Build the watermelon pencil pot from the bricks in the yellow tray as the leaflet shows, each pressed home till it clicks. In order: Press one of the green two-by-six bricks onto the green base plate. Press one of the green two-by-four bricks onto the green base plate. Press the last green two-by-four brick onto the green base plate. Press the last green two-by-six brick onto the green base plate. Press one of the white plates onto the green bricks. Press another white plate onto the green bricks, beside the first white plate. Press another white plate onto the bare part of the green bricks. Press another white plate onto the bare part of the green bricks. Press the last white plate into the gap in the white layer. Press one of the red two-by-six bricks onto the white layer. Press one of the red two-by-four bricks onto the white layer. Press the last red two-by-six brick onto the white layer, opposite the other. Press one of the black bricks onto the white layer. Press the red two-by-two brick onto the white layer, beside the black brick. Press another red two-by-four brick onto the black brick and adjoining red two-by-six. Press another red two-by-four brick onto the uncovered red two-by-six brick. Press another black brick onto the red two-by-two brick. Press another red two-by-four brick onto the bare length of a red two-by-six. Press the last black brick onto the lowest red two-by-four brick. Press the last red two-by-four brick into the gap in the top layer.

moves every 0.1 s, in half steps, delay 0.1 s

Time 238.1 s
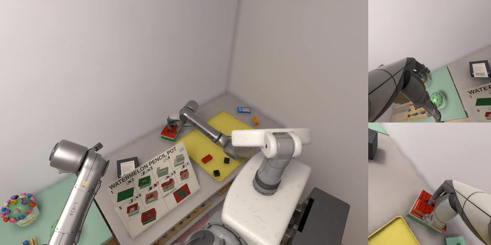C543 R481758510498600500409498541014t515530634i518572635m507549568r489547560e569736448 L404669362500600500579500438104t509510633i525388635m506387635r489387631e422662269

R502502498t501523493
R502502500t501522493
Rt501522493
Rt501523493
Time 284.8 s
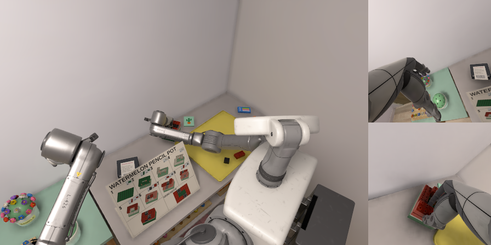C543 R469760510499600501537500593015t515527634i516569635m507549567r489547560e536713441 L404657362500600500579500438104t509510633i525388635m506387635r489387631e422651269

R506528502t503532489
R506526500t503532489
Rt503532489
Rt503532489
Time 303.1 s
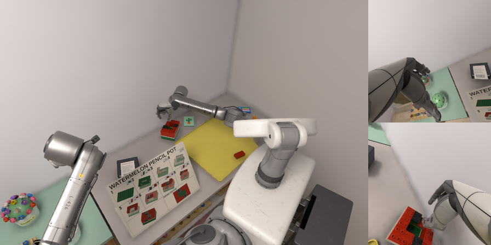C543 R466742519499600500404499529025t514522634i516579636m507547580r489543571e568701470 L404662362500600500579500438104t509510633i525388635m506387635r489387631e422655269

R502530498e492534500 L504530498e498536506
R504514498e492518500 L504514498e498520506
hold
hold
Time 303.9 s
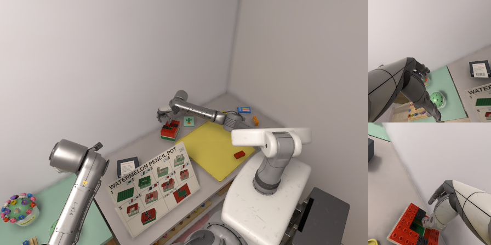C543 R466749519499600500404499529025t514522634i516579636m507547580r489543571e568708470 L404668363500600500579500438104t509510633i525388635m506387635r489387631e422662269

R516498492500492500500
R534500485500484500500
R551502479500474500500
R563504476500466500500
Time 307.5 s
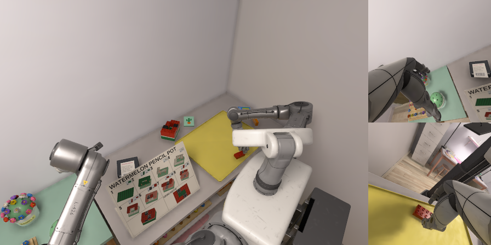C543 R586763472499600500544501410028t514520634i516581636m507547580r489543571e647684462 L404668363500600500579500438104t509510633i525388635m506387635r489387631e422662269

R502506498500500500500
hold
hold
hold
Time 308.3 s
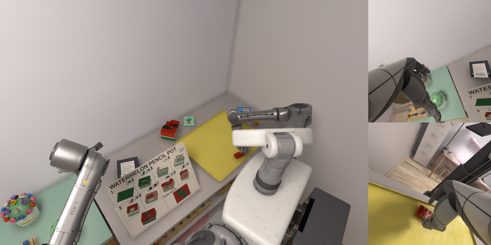C543 R587766471500600500546500411028t514520634i516581636m507547580r489543571e646686462 L404668363500600500579500438104t509510633i525388635m506387635r489387631e422662269

R502526498t500502501i500498500
R502522498t501505501i500495500
R502516496t501505500i500494500
R500508498t501506500i500494500
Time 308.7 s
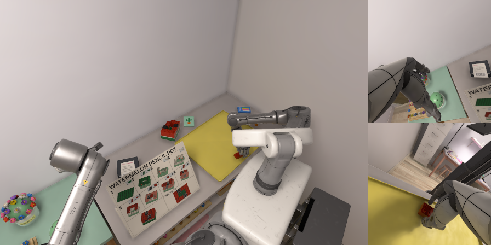C543 R587772471500600500546500411023t514523635i517578636m507547580r489543571e646690461 L404668363500600500579500438104t509510633i525388635m506387635r489387631e422662269

Rt501505500i500494500
Rt501504500i500494500
Rt501505500i500497500
Rt501509498i501491498m500500499r500500499
R502498498t501518495i502482495m500500497r500500497
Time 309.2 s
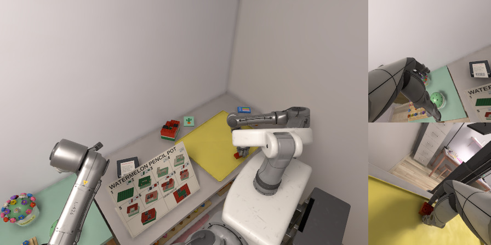C543 R587773471500600500546500411016t515528635i517573636m507547580r489543571e646691461 L404668363500600500579500438104t509510633i525388635m506387635r489387631e422662269

Rt502525492i503475491m500500496
Rt502524492i504475491r500500497
Rt502525492i504474491m500500497r500500497
Rt502525492m500500497r500500497
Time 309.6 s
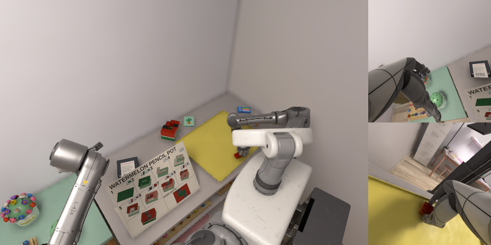C543 R587773471500600500545500411013t515530634i516572636m507547577r489543568e646691461 L404668363500600500579500438104t509510633i525388635m506387635r489387631e422662269

R500496498t502525492i504474491m500500497r500501497
R500484498t502526492m500500497r500501497
R500470498t502526492m500500497r500501497
R492450502500506500500t502526491m500500497r500501497
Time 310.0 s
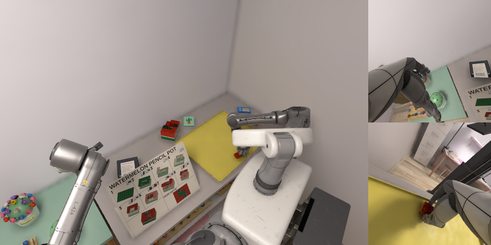C543 R587771471500600500545500411013t515530634i516571636m507547573r489544564e646690461 L404668363500600500579500438104t509510633i525388635m506387635r489387631e422662269

R478438507500512500500t502526491m500500497
R457450519500524500500t502526491m500501497r500501498
R441474527498534500500t502525492r500501499
R433488530498536500500t502525492m500501499
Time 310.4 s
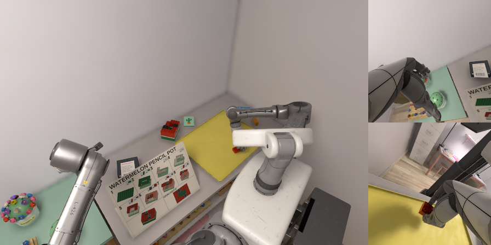C543 R582760474500600501536501407013t515530634i516572636m507547569r489545561e644685463 L404668362500600500579500438104t509510633i525388635m506387635r489387631e422662269

R433492530500536500500t502525492r500501500
R435490528502538500500t501525492
R435490528502538502500t501525492
R435492528502536502500t501525492
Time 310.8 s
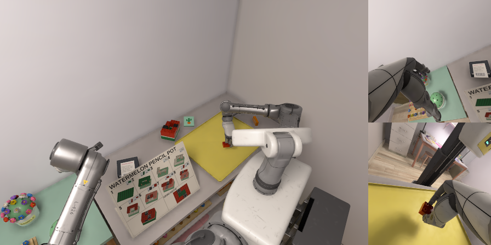C543 R567758481501600500509500400014t515530634i516572636m507548568r489547560e636691467 L404669363500600500579500438104t509510633i525388635m506387635r489387631e422662269

R435492528500536502500t501525492
R435492528500538502500t501525492
R437492528502538500500t501525492
R435492530502538500500t501525492
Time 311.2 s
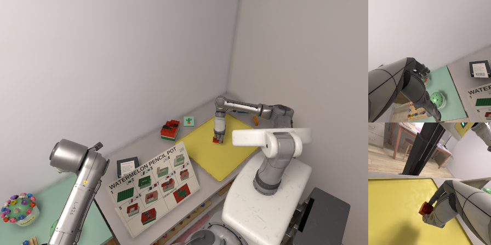C543 R553757487500600499480499402014t515530634i516572636m507548568r489547560e627696470 L404668363500600500579500438104t509510633i525388635m506387635r489387631e422662269

R435490528502536502500t501525492
R435490528502536502500t501525492
R435492530502538502500t501525492
R435492528502538502500t501525492
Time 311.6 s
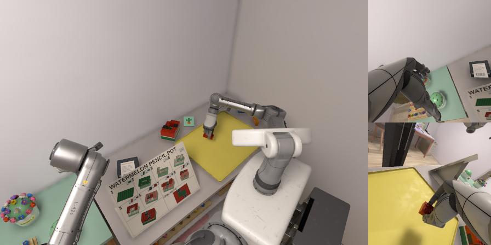C543 R538755494500600499454499411014t515530634i516572636m507548568r489547560e618700472 L404668363500600500579500438104t509510633i525388635m506387635r489387631e422662269

R437492528502536500500t501525492
R435492528502536500500t500525492
R435492528502538502500t500525492
R435490528504538502500t500525492
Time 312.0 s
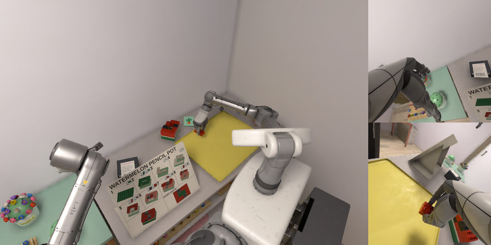C543 R523754501501600499431500428014t515530634i516572636m507548568r489547560e609702473 L404668363500600500579500438104t509510633i525388635m506387635r489387631e422662269

R435492530504538500500t500525492
R435490530502538500500t500525492
R435492528502538502500t500525492
R435492528504538502500t500525492
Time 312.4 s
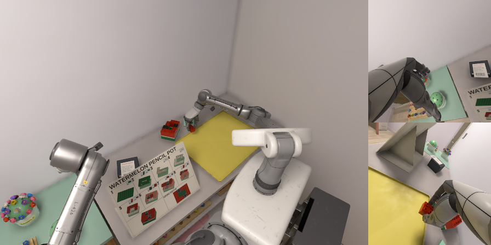C543 R509752508501600499413500450014t515530634i516572636m507548568r489547560e600704474 L404668363500600500579500438104t509510633i525388635m506387635r489387631e422662269

R435492528504536502500t500525492
R435490530502536500500t500525492
R437492530502538500500t500525492
R435492530504538502500t500525492
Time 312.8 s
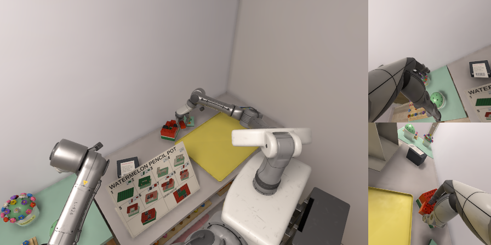C543 R494751515501600499403500476014t515530634i516572636m507548568r489547560e589705475 L404668363500600500579500438104t509510633i525388635m506387635r489387631e422662269

R435492528504538500500t500525492
R435490528504538500500t499525492
R437492528504536500500t499525492
R441500528504534502500t499525492
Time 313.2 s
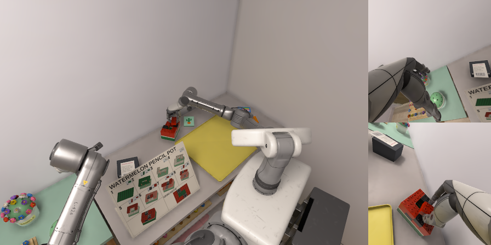C543 R479749522501600499400501505014t515530634i516572636m507548568r489547560e576704474 L404668363500600500579500438104t509510633i525388635m506387635r489387631e422662269

R449510523504530500500t499525492
R468520515504520500500t499525492
R486524508502510500500t499525492
R498516502t499525492
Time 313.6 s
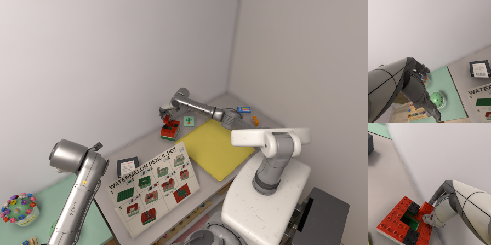C543 R468752527500600499403501526014t515530634i516572636m507548568r489547560e564704471 L403669363500600500579500438104t509510633i525388635m506387635r489387631e422662269

Rt499525492
Rt499525491
R502498498502500502500t499525491
R502498498t499525492
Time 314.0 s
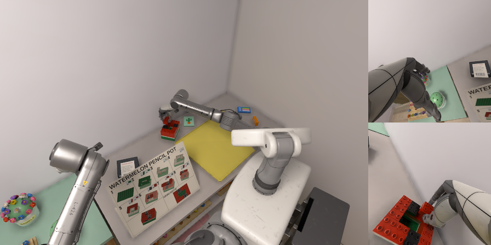C543 R468754528500600499404501528014t515530634i516572636m507548568r489547560e563705471 L404668363500600500579500438104t509510633i525388635m506387635r489387631e422662269

Rt498525492
Rt498525492
Rt498525492
Rt498525492
R506500500t498525492
R508504502500498500500t498525492
